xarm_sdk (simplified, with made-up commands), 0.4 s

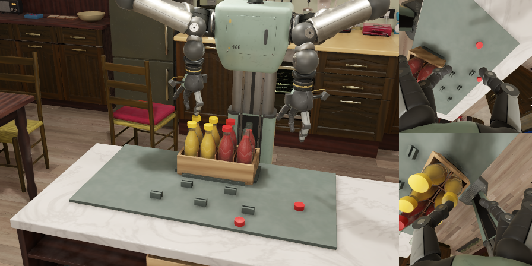R 359 -177 232, -5 -4 -100, -72 -69 6, 49, tips 0 -32 144, 23 102 129, 0 35 147, -23 98 133. L 543 225 262, 0 0 -100, 89 46 0, 52, tips 0 36 145, 23 -102 129, 0 -34 147, -23 -102 129. Base. Camera 1870 228 824, -89 -22 -41, -25 97 1
right.set_servo_cartesian([359.0, -177.1, 231.6, 176.4, 0.4, -46.3])
right.set_gripper_position(332)
right.move_thumb(0.0, -32.3, 143.9)
right.move_index(23.0, 102.4, 128.9)
right.move_middle(0.0, 34.7, 146.9)
right.move_ring(-23.0, 98.4, 133.0)
left.set_servo_cartesian([542.7, 224.9, 262.0, -179.8, 0.2, 117.4])
left.set_gripper_position(354)
left.move_thumb(0.0, 35.7, 145.0)
left.move_index(23.0, -102.2, 129.4)
left.move_middle(0.0, -34.4, 146.6)
left.move_ring(-23.0, -102.4, 129.4)
base.move(0.0, 0.0, 0.0)

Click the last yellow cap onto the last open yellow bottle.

right.set_servo_cartesian([357.1, -181.6, 245.7, 173.3, 0.8, -46.3])
right.set_gripper_position(409)
right.move_thumb(0.0, -44.3, 147.9)
right.move_index(23.0, 102.1, 129.2)
right.move_middle(0.0, 34.6, 147.0)
right.move_ring(-23.0, 103.6, 128.9)
left.set_servo_cartesian([560.8, 232.5, 212.7, -179.5, 0.0, 104.5])
left.set_gripper_position(355)
left.move_thumb(0.0, 35.8, 145.6)
left.move_index(23.0, -102.3, 130.0)
left.move_middle(0.0, -34.5, 146.2)
left.move_ring(-23.0, -102.5, 129.7)
base.move(0.1, -0.1, 0.0)
